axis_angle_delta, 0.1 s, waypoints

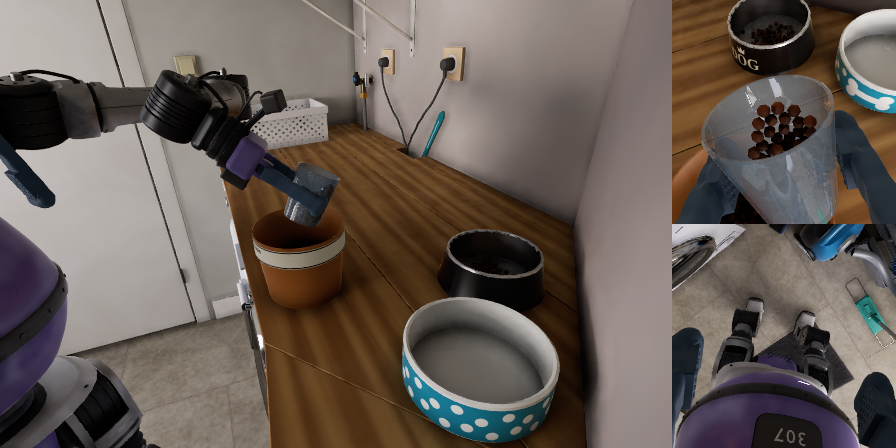R 371 64 276, 0 0 -100, 0 -100 0, 100. L 497 389 188, 65 41 -64, 62 -78 12, 56. Camera 791 -15 398, -48 75 -46, 86 51 -6

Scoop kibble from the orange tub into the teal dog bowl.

right position: 0.0 0.0 0.0
left position: 4.6 -1.9 0.0; rotation: -0.65 -0.26 -0.71 11.6; gripper: 5.0
